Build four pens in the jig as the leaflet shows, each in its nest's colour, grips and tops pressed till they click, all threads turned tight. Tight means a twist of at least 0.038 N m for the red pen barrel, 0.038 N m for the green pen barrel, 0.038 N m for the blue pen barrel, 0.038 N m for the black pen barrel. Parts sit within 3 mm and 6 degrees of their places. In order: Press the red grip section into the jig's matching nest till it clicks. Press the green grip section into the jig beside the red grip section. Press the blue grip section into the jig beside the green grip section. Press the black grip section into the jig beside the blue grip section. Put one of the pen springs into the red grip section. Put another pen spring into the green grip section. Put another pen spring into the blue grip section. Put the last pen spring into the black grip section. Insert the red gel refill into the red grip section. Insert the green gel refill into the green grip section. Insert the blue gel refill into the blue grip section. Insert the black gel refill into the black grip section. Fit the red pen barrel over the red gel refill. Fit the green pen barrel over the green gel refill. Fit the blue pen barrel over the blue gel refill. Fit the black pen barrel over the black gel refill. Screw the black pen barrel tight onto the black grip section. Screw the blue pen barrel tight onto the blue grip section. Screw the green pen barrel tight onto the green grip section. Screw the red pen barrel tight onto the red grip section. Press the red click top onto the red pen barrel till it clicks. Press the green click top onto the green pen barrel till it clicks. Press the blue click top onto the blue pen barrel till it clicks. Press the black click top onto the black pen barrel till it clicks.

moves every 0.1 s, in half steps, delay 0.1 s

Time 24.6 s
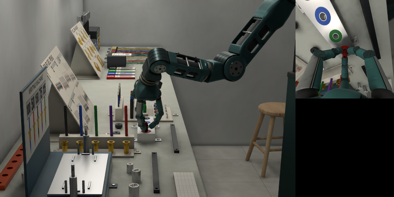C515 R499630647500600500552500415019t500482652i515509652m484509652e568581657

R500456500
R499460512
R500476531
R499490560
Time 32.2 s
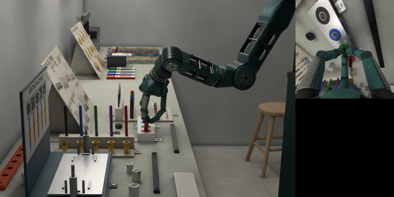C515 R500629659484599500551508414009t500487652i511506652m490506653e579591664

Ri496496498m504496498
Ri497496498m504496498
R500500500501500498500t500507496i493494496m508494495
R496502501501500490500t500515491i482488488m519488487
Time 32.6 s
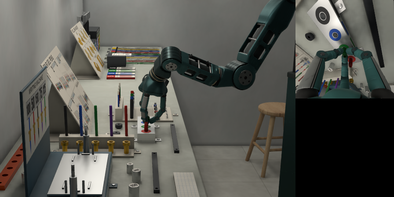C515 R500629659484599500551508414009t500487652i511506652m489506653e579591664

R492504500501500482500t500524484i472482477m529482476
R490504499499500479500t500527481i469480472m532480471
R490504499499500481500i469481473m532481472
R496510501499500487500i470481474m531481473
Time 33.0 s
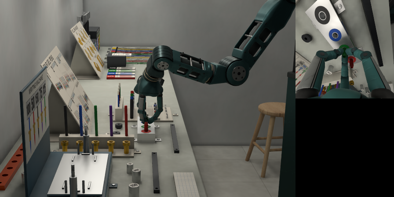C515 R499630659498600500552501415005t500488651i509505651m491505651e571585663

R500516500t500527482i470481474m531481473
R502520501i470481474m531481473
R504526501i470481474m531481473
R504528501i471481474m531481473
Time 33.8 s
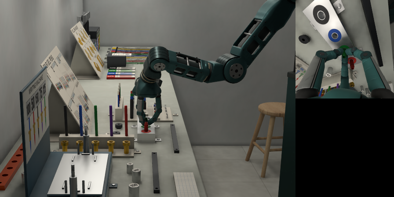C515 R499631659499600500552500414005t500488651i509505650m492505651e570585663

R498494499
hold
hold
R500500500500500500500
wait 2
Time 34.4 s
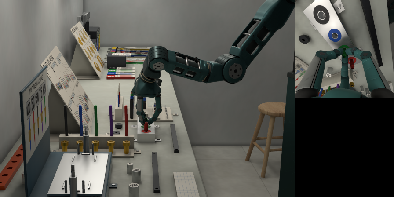C515 R499631659500600500552500414005t500488651i509505651m492505651e570584663

hold
Rt500523486i473484478m528484477
Rt500510495i487493492m513493492
Rt500499500i500500501m500500501
Rt500499500i501500500m499500500
Rt500499499i501501499m499501499
Rt500499500i501501499m499501499
Rt500498499i502501499m498501499
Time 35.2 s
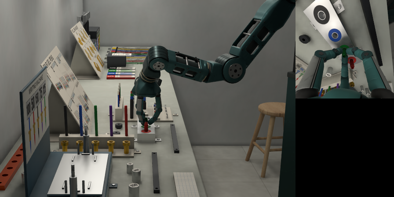C515 R499631659500600500552500414011t500485651i512507651m489506651e570584663

R502500501t500498500
R502498501t500499500
R500490500i502501501m497502501
R498478499t500499501i502501501m497502501
R498466501i502501501m497502501
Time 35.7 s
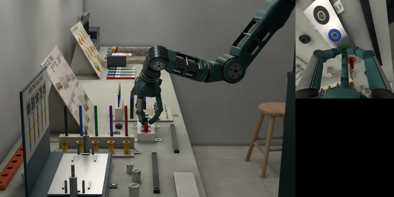C515 R499629659500600500552500414016t500483651i514508651m487508651e570584663

R501456504t500499501i502501501
R500462516
R500476533m499501501
R499490560500500500500
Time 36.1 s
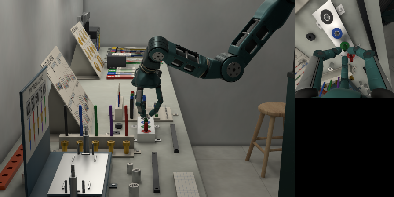C515 R499622661500600500552500414019t500482653i515509652m485509652e568583664

R498498584
R498500601
R499500607
R499500607
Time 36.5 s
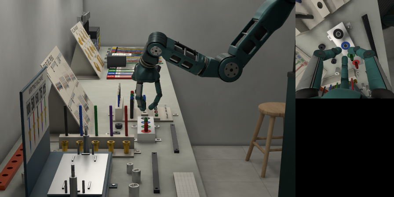C515 R498621676500600500552500414020t500482653i516509652m484509653e569585670

R499500607
R498500609
R498500609
R499500607
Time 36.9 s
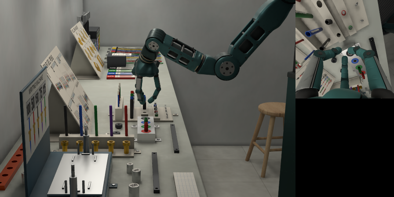C515 R498621701500600500552499414020t500482653i516509652m484509653e569585683

R499500607
R499500607
R499500607
R499500597
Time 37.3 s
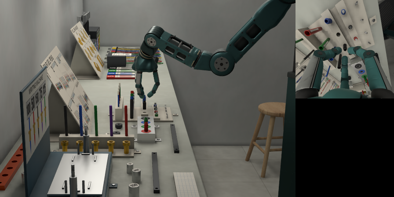C515 R498621723500600500552499414020t500482653i516509652m484509653e567582694

R498500586
R499506560
R499512535
R500512515
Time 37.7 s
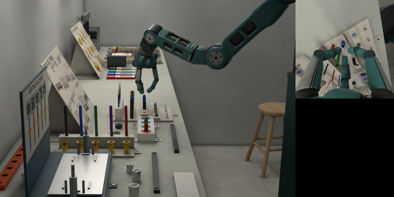C515 R498622739500600499552499414020t500482653i516509652m484509653e566580701

R499506504
hold
hold
hold
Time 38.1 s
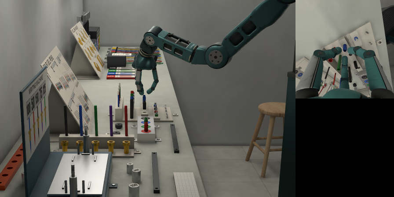C515 R497623740500600500552500414020t500482653i516509652m484509653e566580701

R500512500
R501524498
R501530498
R500528500t500503500i498499500m503498500
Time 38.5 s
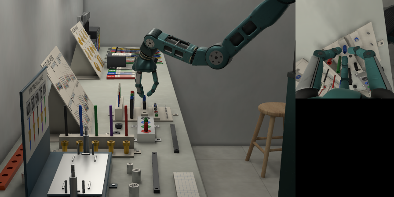C515 R497627740500600500552500414020t500482653i516509652m484509653e567580700

R500520500t500505500i496498500m505497500
R500510500t500505500
R500504500t500505500i496498500m505497500
Rt500505500i496498500m505497500
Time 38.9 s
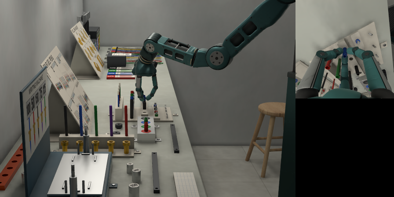C515 R497630740500600500552500414011t500487653i512507652m488507653e567580700

Rt500501499i499499499m502499498
R500502500t500504497i495497497m506497496
R500504500
hold
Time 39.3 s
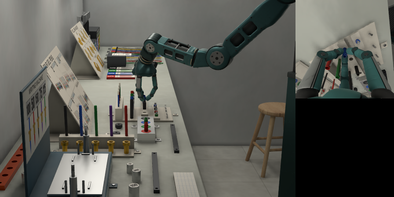C515 R497630740500600500552500414009t500488652i512507652m489506652e567580700

hold
R500492500
R500480500
R500456500
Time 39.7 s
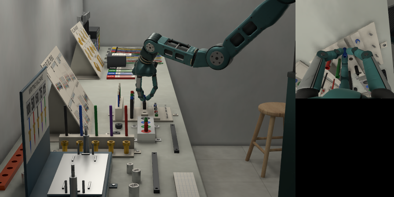C515 R497629740500600500552500414008t500488652i511507652m489506652e567580700

R501438498
R501430488499500504500
R504438470500500506500
R505456443500500506500
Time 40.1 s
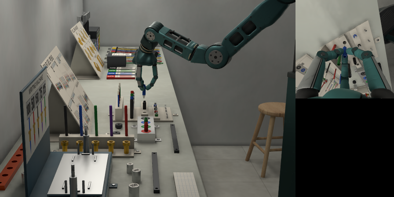C515 R498617738498600500552501414008t500488652i511507652m489506652e566579700

R506474421500500506500
R507490403498500506500
R507498394498500506500
R508500390498500508500
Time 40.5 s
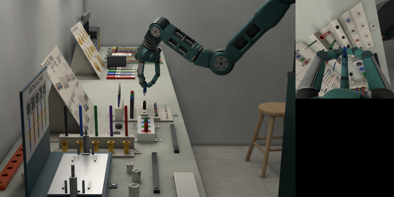C515 R499612721493600500552504414008t500488652i511507652m489506652e569584693

R508502390500500508500
R508502392500500506500
R508500390498500506500
R508502390498500506500
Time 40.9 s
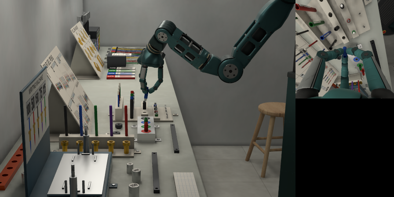C515 R500612696487599500551507414008t500488652i511507652m489506652e574589679

R507506394498500506500
R507520405500500508500
R507532419498500508500
R504536445
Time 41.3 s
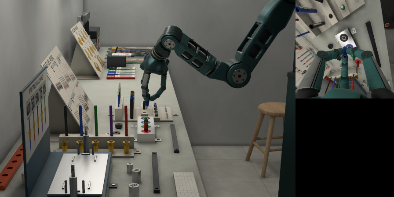C515 R502616676481598500551510414008t500488652i511507652m489506652e579592671

R500526469
R501516488
R501508496
hold
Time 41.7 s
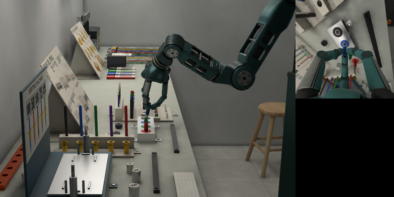C515 R502620672481598500551509414009t500488652i511507652m489506652e580592670

hold
hold
R499506502
R499514502
R498522501
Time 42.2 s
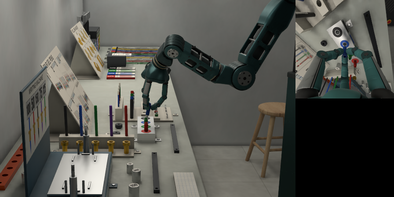C515 R502621672481598499551509414009t500488652i511507652m489506652e581592670

R496524501
R496524501
R494520500
R496514501502500501500
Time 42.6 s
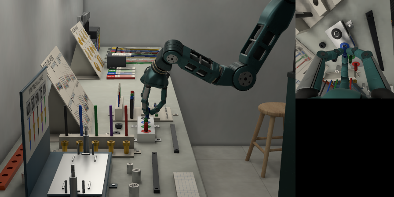C515 R501625672481598499551509414009t500488652i511507652m489506652e581593670

R498508499i495497497
R504506499
R506504500
R504502501
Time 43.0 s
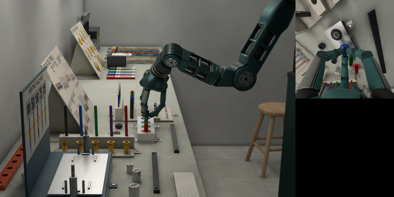C515 R500627672481598500551510414009t500488652i511507652m489506652e582593670

R502504501
R498506499499500496500
R496508501500500492500
R496504501500500494500
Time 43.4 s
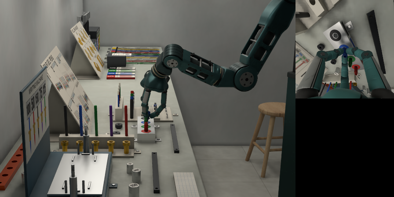C515 R501628672482598500551509414009t500488652i511507652m489506652e581592670

hold
hold
R496502501501500490500t500506498i492495496m509495496
R492504500501500482500t500515493i481489488m519489488
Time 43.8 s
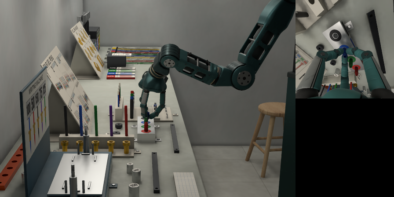C515 R500629672484599500551508414009t500488652i511507652m489506652e580592670

R488506499500500477500t500524485i471483477m530483476
R490506499501500482500t500527482i468481472m533481471
R492510498501500490500i469482473
R498514499499500496500m534480470
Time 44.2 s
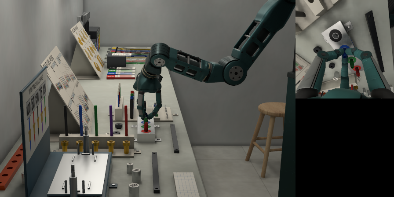C515 R499630672499600500552501414005t500490651i509505651m489506652e571587669

R501520498
R502526499
R501528498
hold
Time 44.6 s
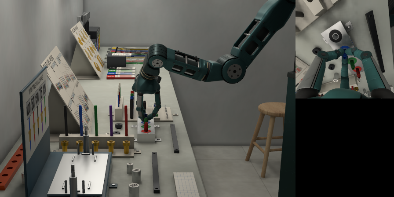C515 R499631672499600500552500414005t500490651i509505650m489506652e571586669

R501514498
R499504498
R497498497
R499494498
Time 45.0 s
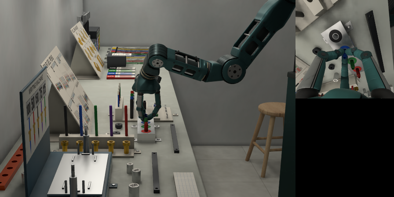C515 R499631672500600500552500414005t500490651i509505650m489506652e571586669

hold
hold
R500500500500500500500
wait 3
Rt500522486i473485479m530483476
Rt500510495i488493493m514492492
Rt500499500i500500501m500500501
Rt500499500i501500500m499500500
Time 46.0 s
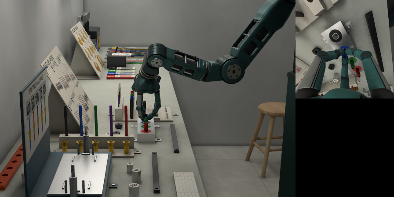C515 R499630672500600500552499414007t500489652i510506651m489506652e571586669

Rt500499499i501501499m499501499
Rt500499499i501501499m499501499
Rt500497499i502501499m497502499
Rt500497500i502501500
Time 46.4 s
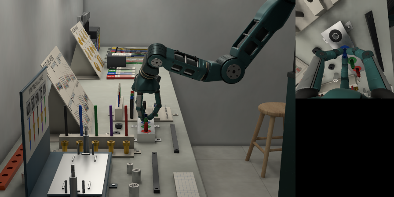C515 R499630672500600500552499414013t500486651i512507651m487508652e571586669

Rm498501500
hold
R500498500t500498501i501501501
R500490500i502501501m499501501
R498480499t500498501i502501501
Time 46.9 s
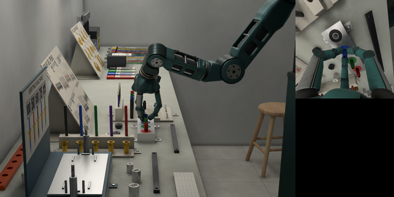C515 R499630672500600500552499414018t500483652i514508651m484509652e571586669

R498466499i502501501
R499458502t500499500
R501464513t500499500
R500476531
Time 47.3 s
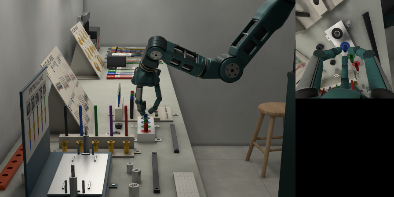C515 R498623672500600500552500414020t500482652i516509652m484509653e569585669

R498488555
R497496580
R500502595
R500502603
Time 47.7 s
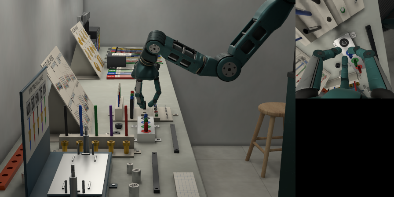C515 R498621685501600499552499414021t500481652i516509652m484509653e569585673

R499500605
R497500605501500502500
R498500595
R499502581
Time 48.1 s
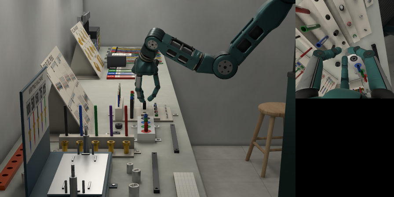C515 R498621709500600499552500415021t500481652i516509652m484509653e569585685

R499506558
R500512533
R500512515
R501508504
